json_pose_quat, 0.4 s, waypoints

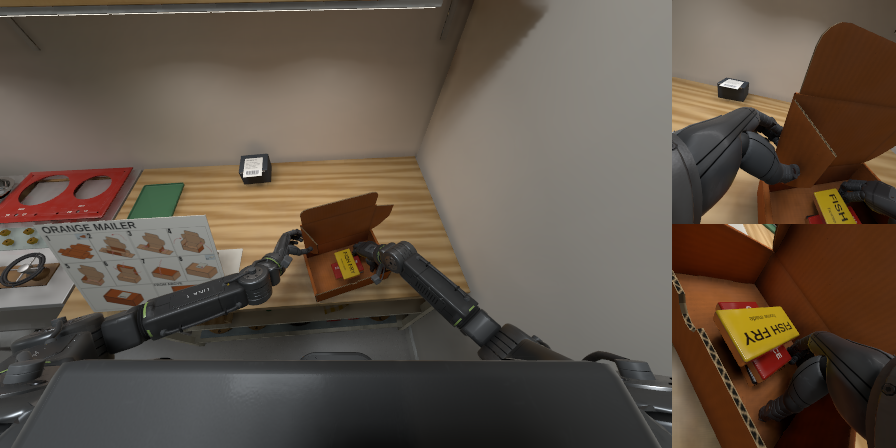R 447 -92 874, 2 1 -100, 74 68 2, 67, tips 12 -2 105, 17 75 106, 3 79 105, -10 83 102, -23 83 89. L 445 87 1012, 37 -73 -57, -91 -42 -5, 33, tips 11 -19 105, 18 -64 105, 4 -65 106, -11 -64 102, -23 -63 92. Base. Head 0 56. Camera 120 2 1590, 56 0 -83, 0 -100 0
{"right": {"position": [0.447, -0.092, 0.874], "rotation": [0.005, 0.402, 0.916, 0.009], "gripper": 0.067, "thumb": [0.012, -0.002, 0.105], "index": [0.017, 0.075, 0.106], "middle": [0.003, 0.079, 0.105], "ring": [-0.010, 0.083, 0.102], "little": [-0.023, 0.083, 0.089]}, "left": {"position": [0.445, 0.087, 1.012], "rotation": [0.230, 0.739, -0.489, 0.402], "gripper": 0.033, "thumb": [0.011, -0.019, 0.105], "index": [0.018, -0.064, 0.105], "middle": [0.004, -0.065, 0.106], "ring": [-0.011, -0.064, 0.102], "little": [-0.023, -0.063, 0.092]}, "base": [0.000, 0.000, 0.000], "head": [0.002, 0.977]}

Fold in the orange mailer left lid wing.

{"right": {"position": [0.447, -0.092, 0.867], "rotation": [0.008, 0.402, 0.916, 0.015], "gripper": 0.069, "thumb": [0.013, -0.001, 0.105], "index": [0.017, 0.081, 0.105], "middle": [0.003, 0.080, 0.105]}, "left": {"position": [0.464, 0.067, 1.014], "rotation": [0.231, 0.740, -0.488, 0.401], "gripper": 0.018, "thumb": [0.014, -0.033, 0.101], "index": [0.018, -0.056, 0.104], "middle": [0.004, -0.059, 0.104], "ring": [-0.011, -0.059, 0.101], "little": [-0.023, -0.059, 0.092]}}
